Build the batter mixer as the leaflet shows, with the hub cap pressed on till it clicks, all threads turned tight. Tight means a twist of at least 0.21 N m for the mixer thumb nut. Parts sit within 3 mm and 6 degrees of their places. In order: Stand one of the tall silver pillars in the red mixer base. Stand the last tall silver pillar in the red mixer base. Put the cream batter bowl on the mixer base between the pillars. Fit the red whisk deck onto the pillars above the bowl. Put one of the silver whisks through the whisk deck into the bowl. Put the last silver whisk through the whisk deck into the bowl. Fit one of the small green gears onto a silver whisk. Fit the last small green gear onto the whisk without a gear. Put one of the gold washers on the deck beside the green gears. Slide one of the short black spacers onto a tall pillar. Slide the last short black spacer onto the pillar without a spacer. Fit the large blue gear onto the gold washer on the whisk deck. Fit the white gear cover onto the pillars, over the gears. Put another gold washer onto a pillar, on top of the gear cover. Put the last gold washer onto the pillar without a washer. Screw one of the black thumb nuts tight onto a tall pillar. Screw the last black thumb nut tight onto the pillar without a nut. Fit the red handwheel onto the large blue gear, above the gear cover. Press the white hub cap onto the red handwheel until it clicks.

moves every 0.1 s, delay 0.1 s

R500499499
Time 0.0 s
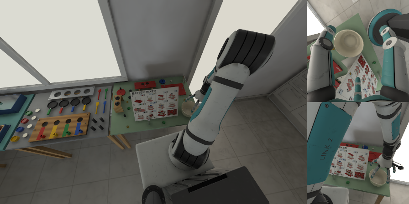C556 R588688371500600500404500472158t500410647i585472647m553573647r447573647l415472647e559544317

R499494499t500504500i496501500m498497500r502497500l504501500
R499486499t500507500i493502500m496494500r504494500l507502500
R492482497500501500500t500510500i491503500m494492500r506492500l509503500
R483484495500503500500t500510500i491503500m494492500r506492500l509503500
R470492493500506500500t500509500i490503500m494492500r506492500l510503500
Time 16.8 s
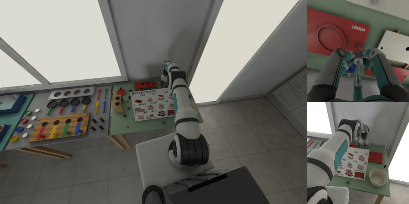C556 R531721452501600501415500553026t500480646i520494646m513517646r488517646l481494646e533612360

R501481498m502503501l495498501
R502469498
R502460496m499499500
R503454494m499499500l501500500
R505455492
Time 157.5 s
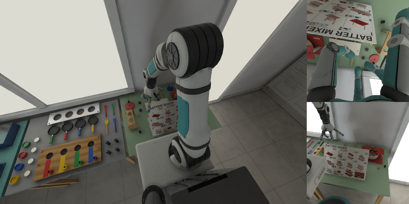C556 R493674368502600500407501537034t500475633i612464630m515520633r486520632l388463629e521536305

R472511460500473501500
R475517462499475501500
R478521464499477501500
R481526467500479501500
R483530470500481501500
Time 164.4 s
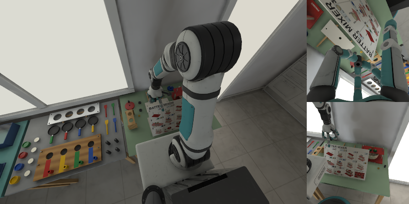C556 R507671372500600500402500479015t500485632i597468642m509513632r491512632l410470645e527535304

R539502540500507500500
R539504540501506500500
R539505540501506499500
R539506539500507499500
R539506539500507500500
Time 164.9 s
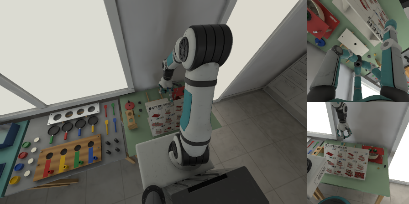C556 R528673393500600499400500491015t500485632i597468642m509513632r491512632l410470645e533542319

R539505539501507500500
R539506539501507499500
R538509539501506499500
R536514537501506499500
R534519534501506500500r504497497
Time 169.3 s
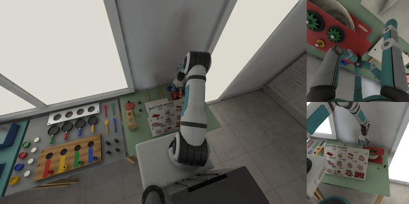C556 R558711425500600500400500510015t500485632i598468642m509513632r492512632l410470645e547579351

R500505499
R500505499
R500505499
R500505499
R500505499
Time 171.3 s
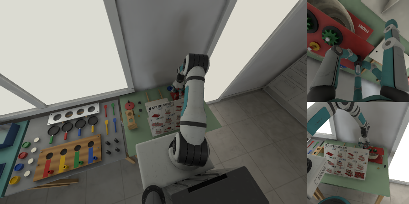C556 R558716425500600500400500510017t500484633i598468641m510514633r491513632l410470645e547582352

R500498499t500499499i499500501r499501499
R501490499t500496500i501500500m503503500r498503500
R503482498t500493500i506498496m503504500r497504500l490497495
R509477497t500495501i510497492r497504501l484495491
R517477496i508498494l484495490
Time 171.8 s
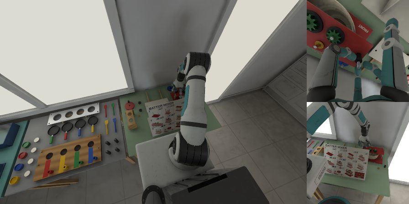C556 R560710425500600500400500510028t500478632i601467639m513518632r488517632l402468641e548578350

R528479495l489497492
R537484494i510497492m500500501l492498493
R545489493i508497493l493498494
R547493493l493498494
R540496493l496499496
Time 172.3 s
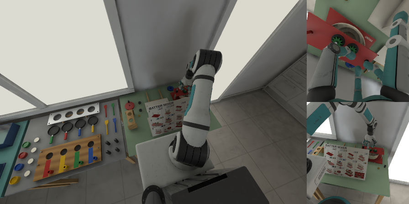C556 R580702422500600500400500510029t500477633i611464631m513518633r487518632l389464631e557575346

R529498494i502499498l498499498
R515499496l498499498
R505499499i501500499
Rl499500498
hold
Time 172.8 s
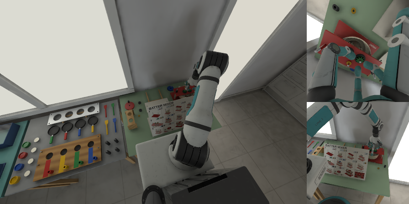C556 R588702421500600500400500510029t500477633i612464630m513518633r487518632l387463629e561576345

Ri502500498
hold
Rl500500501
Ri503499497l501500502 B506497500
Rl500500501 B516493500
B528488501
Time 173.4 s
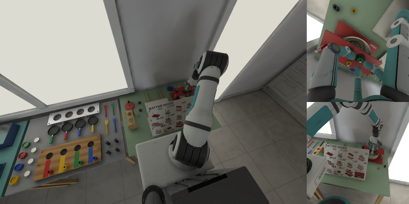C556 R588702422500600500400500510029t500477633i611464631m513518633r487518632l387464629e562576348

Ri502499498 B536484501
B541482501
R501500500 B541482501
Ri500500499 B536484501
B528487501
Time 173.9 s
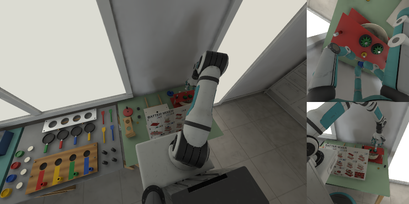C556 R588703421500600500400500510029t500477633i613463629m513518633r487518632l388464630e561576347

B518492501
Ri503499497
Ri504499496
Ri504499496
Ri504499496
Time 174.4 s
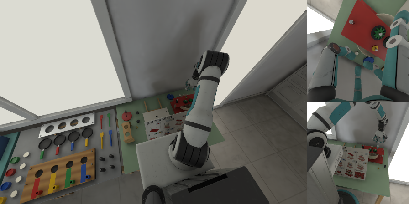C556 R588702420500600500400500510029t500477633i610464632m513518633r487518632l388464630e561575345

hold
hold
hold
hold
R500497498
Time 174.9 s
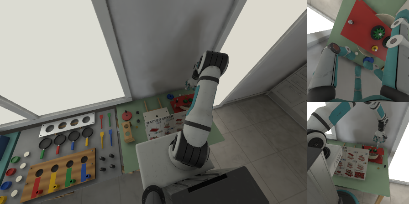C556 R588702421500600500400500510029t500477633i611464631m513518633r487518632l388464630e561576345

R500490498t500498500m501502500r498502501
R502483497500501500500
R509481490500504500500
R517485482500507500500r499501500
R527494473500511500500
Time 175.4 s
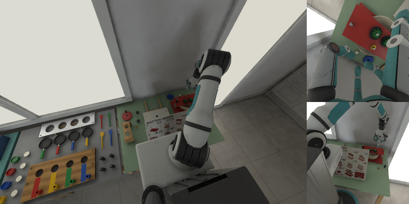C556 R591696418500600500401500513033t500475633i611464631m514520633r485520633l388464630e563570341

R535503466500513500500
R538510463500515500500
R538512462500515500500
R537515463500515500500
R535519466500514500500
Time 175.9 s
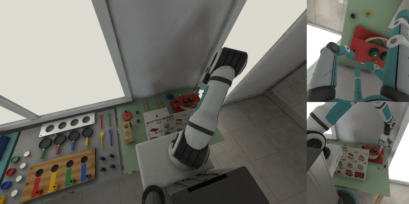C556 R609700401500600501407500538034t500475633i611464631m514520633r485520633l388464630e573568335

R530526470499512500500
R526532474500510499500
R521540479500508499500
R516545483500507500500
R511548488500505500500
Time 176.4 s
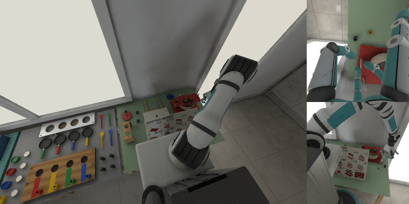C556 R624717387500600500417500555034t500475633i611464631m514520633r485520633l388464630e584579335

R507548492500503499500
R503540495
R500529497
R500515498
R499505499
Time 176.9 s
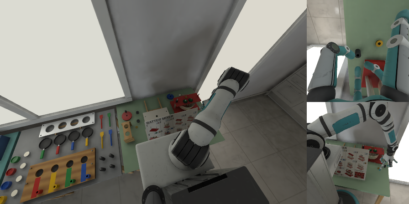C556 R626739384500600500419500558034t500475633i611464631m514520633r485520633l388464630e589593338

hold
hold
hold
R500504499501501500500
R500509500
R500513500
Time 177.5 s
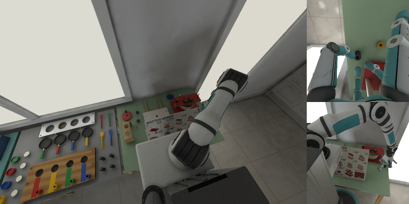C556 R626741384500600500419500559034t500475633i611464631m514520633r485520633l388464630e589595338

R499514500
R499509499
R499503498
hold
hold
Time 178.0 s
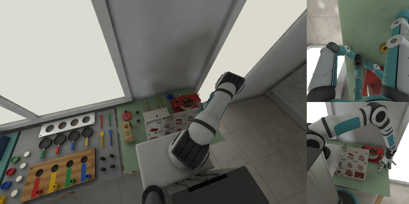C556 R626746385500600501419500559034t500475633i611464631m514520633r485520633l388464630e590599339

hold
Rt500502500i502499498m499498500r501499500
Rt500505500m497495500r503496500
Rt500505500
Rt500505500m497495500r503496500
Rt500505500m496495500r503496500
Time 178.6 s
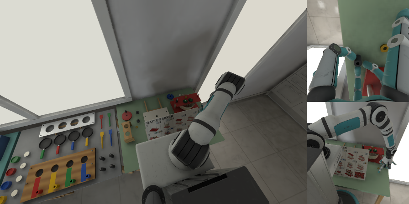C556 R626745385500600501419500559024t500481633i612464630m512516633r488517633l388464630e590599339

Rt500505500r503496500
Rt500505500m496495500r503496500
Rt500500499m500499499r503496500
Rt500502499m499498498r501499499
R499500499t500505496i499500501m497496496r502497497l501500501
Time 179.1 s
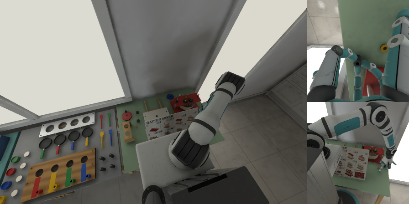C556 R626745385500600501419500559016t500483633i612464630m510513634r491513634l388464630e590599339

Rt500508495i496501504m495494495r503496495l504501504
Rt500506496i493502506m496495496r503497497l508502506
R500497499t500505497i493502506l507502506
R500490499i494502505m497496497l506502505
R499481500i494502504l506502504
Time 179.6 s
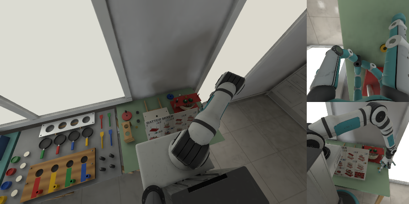C556 R626744385500600501419500559015t500485633i605466636m509512633r490513632l395466636e589598339

R497468502
R495457505
R492452508500501500500i495502503l506502503
R488452512499502501500i493502504l507502504
R485453517499502501500t500505496m497495496r503497497l507502504
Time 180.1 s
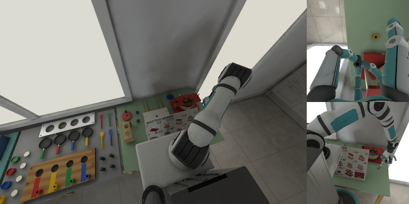C556 R623723388500600500420500560015t500485633i597469641m509512633r490513632l404469642e584582337

R483455520500503500500t500506496i495502503r504496497l506502503
R481457522500503500500t500507495i496502502m496494495r504496496
R480459523500503500500
R479461524500503500500i497501501
R479464524500503500500m496494496
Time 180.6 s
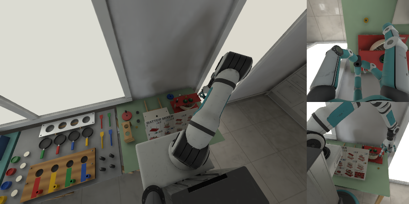C556 R613701401500600500424500564014t500485632i590471645m509512633r490513632l410471645e574570336

R482472521
R485483517500502501500
R490498510
R495509505501501500500
R499510501
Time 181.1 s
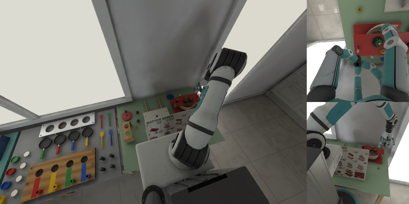C556 R607695409500600500426500567014t500485632i589471645m509512633r490513632l410471645e570569338

R500504499
hold
hold
R499499499
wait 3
R499500498
R499502498499500500500
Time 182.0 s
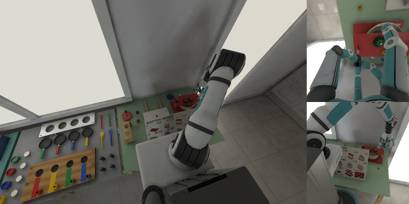C556 R607697409500600501426500567014t500485632i589471645m509512633r490513632l410471645e570570338

R499504499499500501500
R499505499499500501500
R500505499
R500505499
R499505499
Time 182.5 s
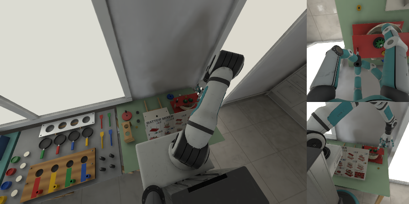C556 R607700409499600499426500567014t500485632i589471645m509512633r490513632l410471645e571573339

R499504498
R499504499500500500500
R500504499
R499505499
R499505499
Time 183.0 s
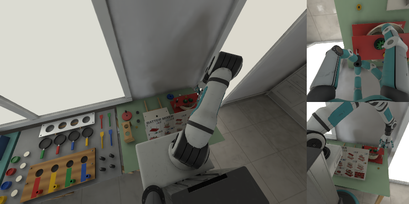C556 R607703409499600499426500567014t500485632i589471645m509512633r490513632l410471645e571575340

R499505499
R500504499
R500504498
R500504498
R499505499
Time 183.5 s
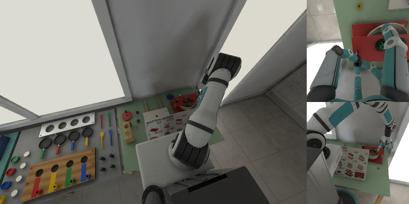C556 R607706409499600499426500567014t500485632i589471645m509512633r490513632l410471645e572576341

R499505499
R499505499
R499504499
R500504499
R500505498
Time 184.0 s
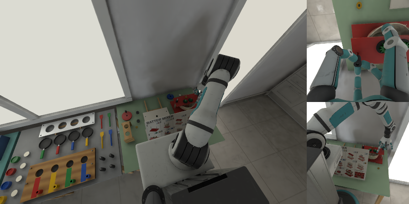C556 R607709409499600499426500567014t500485632i589471645m509512633r490513632l410471645e572578342

R499505498
R499505499m496494495r505497496
R499505499
R499505499
R500504499
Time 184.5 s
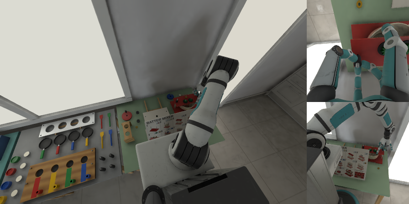C556 R607712409499600499426500567014t500485632i589471645m509512633r491513632l410471645e573581343

R500504499
R500504499500500500500
R499504499
R499504498
R499503498
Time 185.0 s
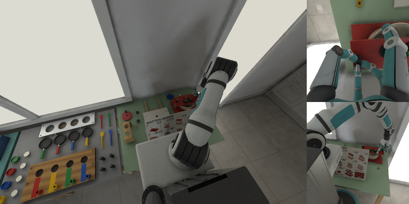C556 R607715409499600499426500567014t500485632i589471645m509512633r491513632l410471645e573583344

R499499499
hold
hold
hold
R500499498
hold
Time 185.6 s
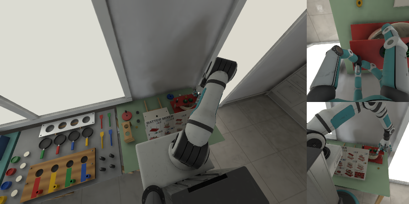C556 R607715409499600499426500567015t500486632i589471645m509512633r491513632l410471645e573583344

Rt500506496m495495496r504496498
Rt500503498m498497498r502498499
R499498499t500499500m500499500r500500499
Rm501500500r500500499
Rt500499500m500501500r500501500
Rm501501500r500501500
Rt500499499m501502499r499502499
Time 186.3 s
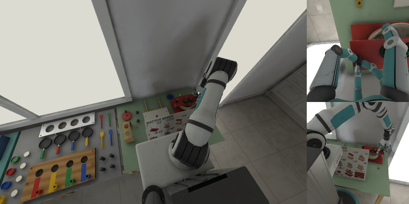C556 R607715409499600499426500567018t500484633i589471645m510513633r490514632l410471645e573582344

R499492499t500494499i503499499m504505499r497505499l497499499
R499482499i512496493r497504500l488496493
R494473501500502500500t500496500i516495491m502503500l484495491
R486468504500504500500t500499501i517494488r499500501l486496490
R475471508500507500500i512496491l488496491
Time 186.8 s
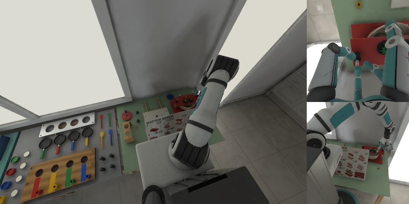C556 R605707409499600499427500568028t500478632i602467638m513518632r487518632l398467638e570576342

R465480512500511500500i505498496l492498493
R456492515500514500500i506498494l494498495
R451501517500516499500i504499496
R448509518500517499500l497499497
R448513518500517500500l498499498
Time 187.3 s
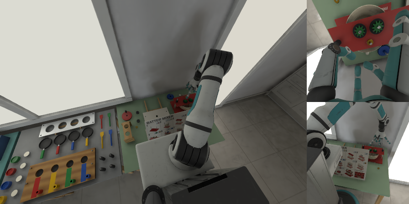C556 R584702418500600499445501584028t500478633i612464630m513518632r487518632l388464630e558574345

R449516518501516500500
R450518518501516500500
R452522517501516500500
R455528516501515500500
R463535513501512501500
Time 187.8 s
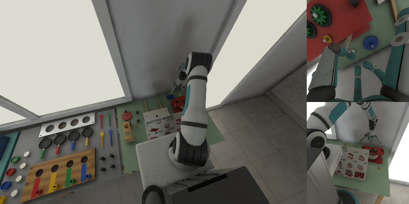C556 R558712428500600499472501596028t500478633i613464629m513518632r487518632l387463629e546584353

R473539509501509501500
R484538505501506500500
R492532502
R498521500
R500509499
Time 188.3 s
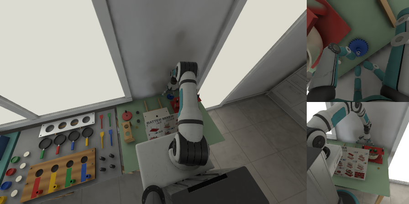C556 R547731432501600500484500599028t500478633i613464629m513518632r487518632l387463629e542599358

hold
hold
R500500499
R500505500500498501500
R500511500500497501500
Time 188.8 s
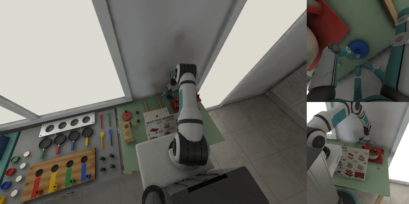C556 R547734432500600500483500599028t500478633i613464629m513518632r487518632l387463629e542600358

R501518499500497500500
R501523499
R500523499
R500518499
R500510499
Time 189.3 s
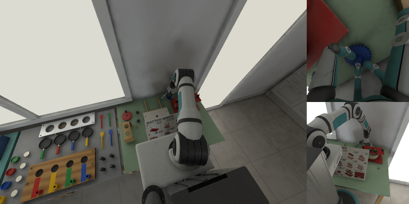C556 R547745432500600500480500598028t500478633i613464629m513518632r487518632l387463629e542610359

R500504499
hold
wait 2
Rt500504500m498497500r502498500
Rt500505500m497496500r503497500
Rt500505500r503496500
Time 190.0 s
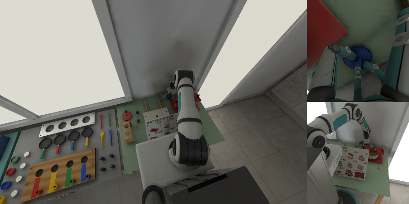C556 R547746432500600500480500598025t500480633i613464629m512517633r488517632l387463629e542611360

Rt500505500m497496500r503496500
Rt500505500m497496500r503496500
Rt500505500m497496500r503496500
Rt500501499m500500499r500499499
Rt500504496i498500502m498497497r502497497l502501501
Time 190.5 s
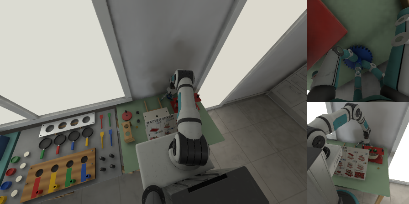C556 R547746432500600500480500598015t500485634i613464629m509513633r491513633l387463629e542611360

Rt500507493i494501505m496495494r504494494l505502504
Rt500509493i494502505m495493494r505493494l506502505
R500494499i494502505l506502505
R501484498i494502505l506502505
R501470498500501500500i494502505l506502505
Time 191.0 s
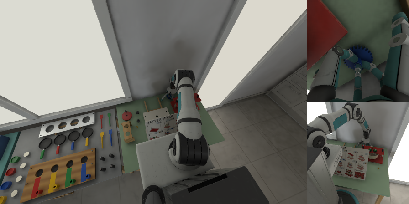C556 R547743432500600500480500598013t500486632i606466635m509512632r491512632l395466635e542608359

R502457498500502500500i494502504l506502504
R505448497500503500500i494502504l506502504
R508445495500505500500i494502504l506502504
R511447493499508500500i493502504l507502504
R515450491499511500500i494502504l507502504
